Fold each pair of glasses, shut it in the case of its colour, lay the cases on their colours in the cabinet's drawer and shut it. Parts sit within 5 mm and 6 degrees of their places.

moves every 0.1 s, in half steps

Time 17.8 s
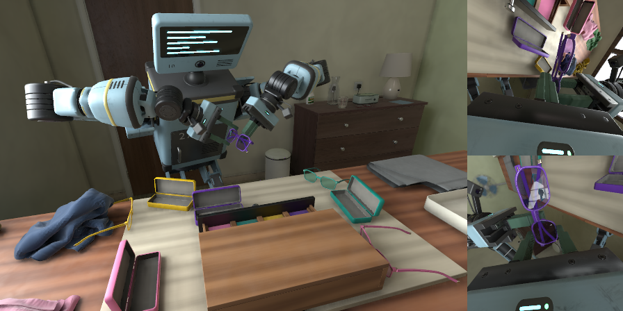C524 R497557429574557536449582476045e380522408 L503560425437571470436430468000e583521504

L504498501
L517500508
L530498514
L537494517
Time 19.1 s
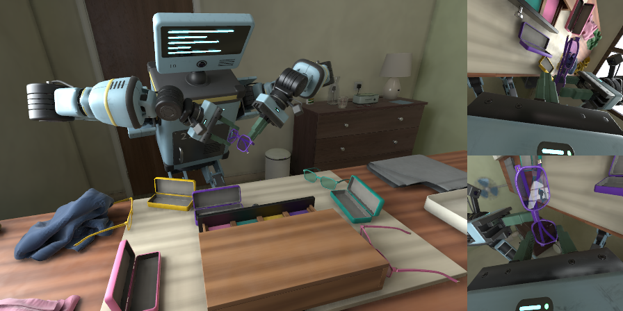C524 R499557427575557534448582477045e381522408 L511559426436571471435430470000e590523507

B520526475
B524530471
B526532467
B527533466
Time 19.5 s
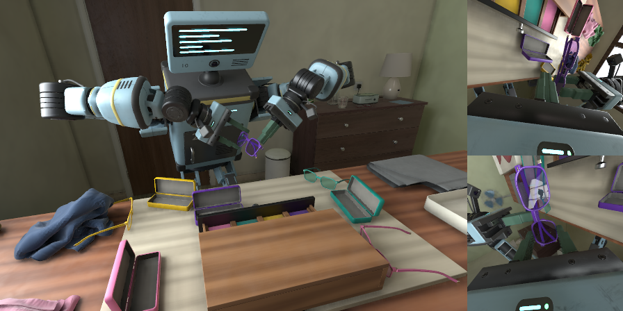C524 R506557419577557527446582482045e386522411 L518559417434571477433430476000e603523492

B526532467
B525531469
B522528472
B518523477
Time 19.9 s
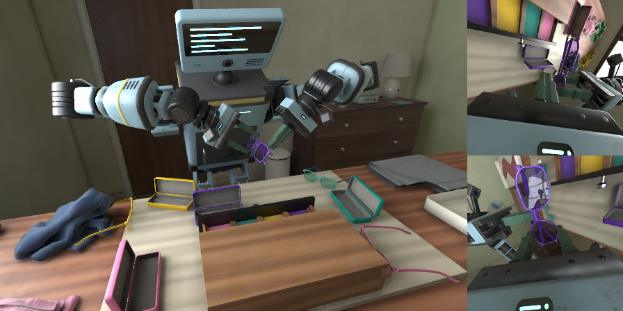C524 R512557410580557520444582487045e392522413 L524559407432571483431430482000e615523473

B513517483
B508510490
hold
hold
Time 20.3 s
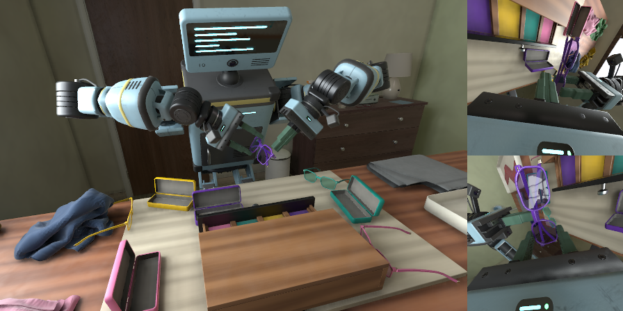C524 R514557407580557518444582488045e395522414 L525559404431571485431430484000e619523466

R496500501 L498500500500500498520 B500500500
R496504499494496503500 L509506493499502494500
R493512495487490508500 L524514483501502490500
R482522490474478516500 L542526470499504480500
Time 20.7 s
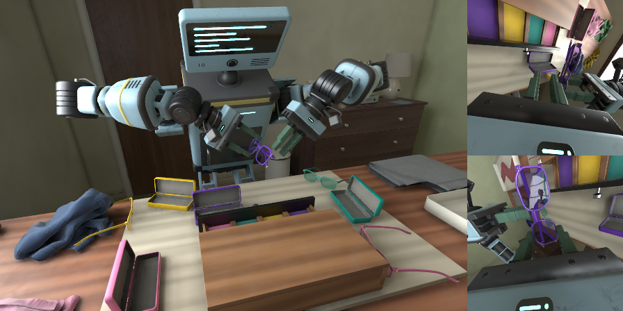C524 R512559407577561519442579480045e395522414 L529561402435575485427434485020e619522465

R472530488465468521500 L557536460500508470500
R468536484461462526500 L566544452499510464500
R465538483459458528500 L573548447500510460500
R465538483462454530500 L575546445500512460500
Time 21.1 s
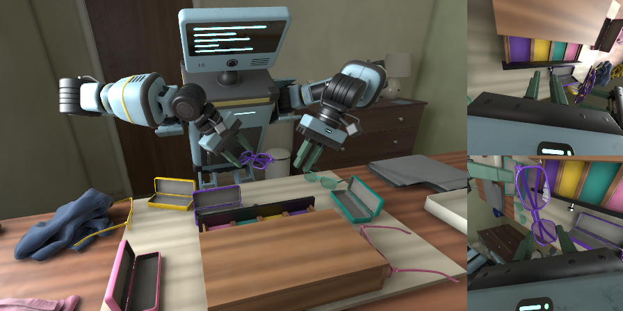C524 R505566404558580518441556442045e398521413 L543571391457590489411456491020e614521460

R463538483466450529500 L577544447502512459500
R463538483470448528500e531488492 L577546447502512459500e459492463
R463538483474448530500 L577544447502512459500
R464534485478446529500 L575542445504512459500
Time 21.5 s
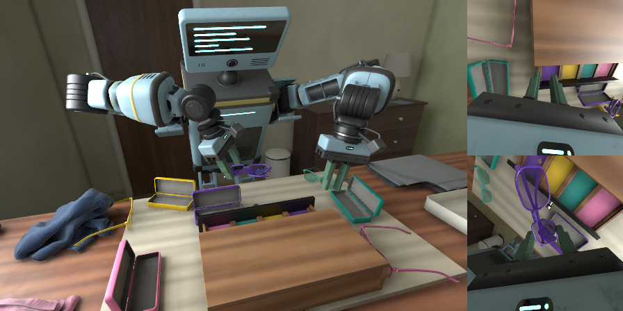C524 R497574400532594516460528413045e405519411 L560580380484599495401484499020e606521452

R464536485482444529500 L575542447505512461500
R463534483486442530500 L574540449505512463500
R463532483488442530500 L568540454505512465500
R466530485492446529500e537500491 L550544465504508473500
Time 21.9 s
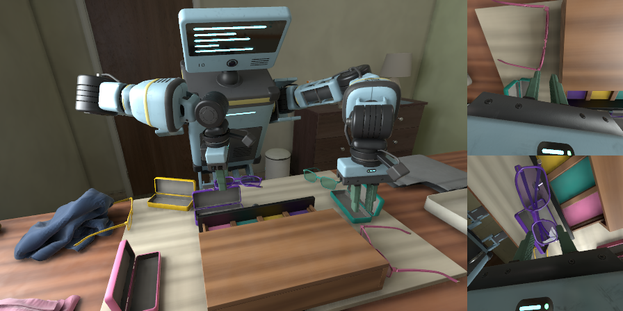C524 R490581397507599514492515401045e412519408 L574587371507600499401507507020e596524443

R468528486498452527500e535498493 L529550478501504482500
R476520489499464520500 L514548488501502492500
R487512494500476512500 L503542495500502498500
R494506497 L502526500
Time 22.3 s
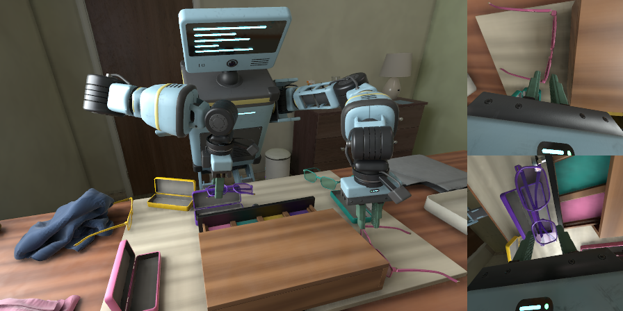C524 R485586395487598512518514403045e418519407 L578598367515599500402515509020e592530440

hold
R500498500500500500500
L498500500
R500502502
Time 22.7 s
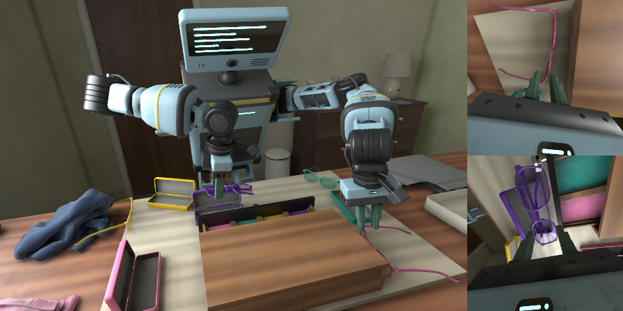C524 R485585395487598512518514403045e419519407 L578599367515599500402515509020e592530440

R493510505
R485522508
R478538513
R473550520
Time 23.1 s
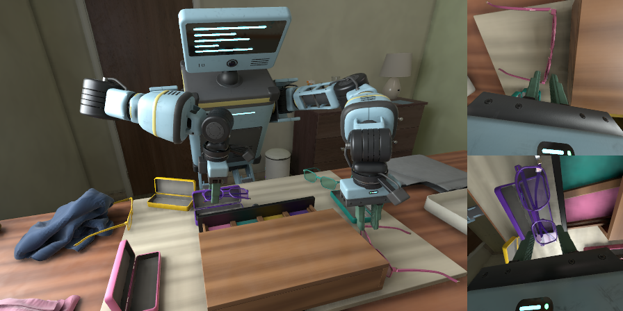C524 R481592397487598512518514403045e416522407 L578599367515599500402515509020e592530440

R469552523
R471550520
R480540513e488512500
R489532508500498502500
